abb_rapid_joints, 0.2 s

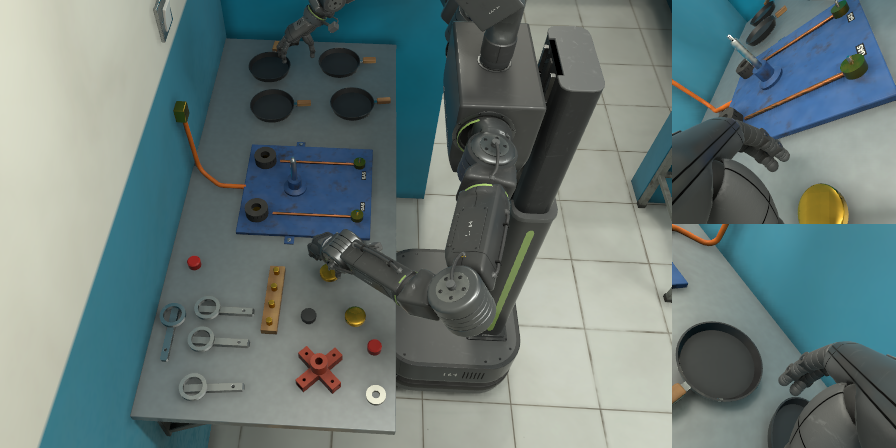R joints 107 82 -122 105 81 -38 12, 503 -394 117, 0 0 -100, 97 26 0, 68, tips 13 -1 105, 20 80 105, 5 80 105, -8 34 55, -18 33 50. L joints 95 82 -124 126 88 -31 -24, 376 247 54, 0 0 -100, -50 87 0, 69, tips 13 1 105, 20 -80 105, 5 -80 106, -9 -34 55, -18 -33 50. Torso joints 718. Base. Camera 321 1041 1279, 3 -59 -81, -100 -5 0
T_ROB_R: MoveAbsJ [107.3,82.1,-122.1,104.9,81.0,-38.1,11.9], vmax, fine, tool0;
T_ROB_R: g_MoveTo 67.8;
T_ROB_R: Set_thumb [12.8,-0.8,104.5];
T_ROB_R: Set_index [19.7,79.6,105.4];
T_ROB_R: Set_middle [5.1,79.6,105.2];
T_ROB_R: Set_ring [-8.2,33.8,55.3];
T_ROB_R: Set_little [-17.7,32.8,50.4];
T_ROB_L: MoveAbsJ [95.4,82.3,-124.4,125.8,88.1,-30.9,-24.1], vmax, fine, tool0;
T_ROB_L: g_MoveTo 68.7;
T_ROB_L: Set_thumb [12.6,1.5,104.7];
T_ROB_L: Set_index [20.0,-79.8,105.5];
T_ROB_L: Set_middle [5.1,-79.8,105.6];
T_ROB_L: Set_ring [-8.7,-33.7,55.3];
T_ROB_L: Set_little [-18.2,-33.0,49.8];
Set_torso [717.5];
Set_base [0.0,0.0,0.0];

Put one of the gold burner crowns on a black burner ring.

T_ROB_R: g_MoveTo 67.7;
T_ROB_R: Set_thumb [12.9,-1.1,104.5];
T_ROB_R: Set_index [19.7,79.7,105.3];
T_ROB_R: Set_middle [5.2,79.3,105.2];
T_ROB_R: Set_ring [-8.2,33.8,55.1];
T_ROB_R: Set_little [-17.5,32.8,50.6];
T_ROB_L: MoveAbsJ [94.8,82.1,-124.7,125.4,87.9,-30.1,-24.3], vmax, fine, tool0;
T_ROB_L: g_MoveTo 67.3;
T_ROB_L: Set_thumb [12.6,-0.5,104.7];
T_ROB_L: Set_index [20.0,-78.8,105.5];
T_ROB_L: Set_middle [5.1,-80.6,105.5];
T_ROB_L: Set_ring [-8.7,-33.7,54.6];
T_ROB_L: Set_little [-18.3,-33.2,49.4];
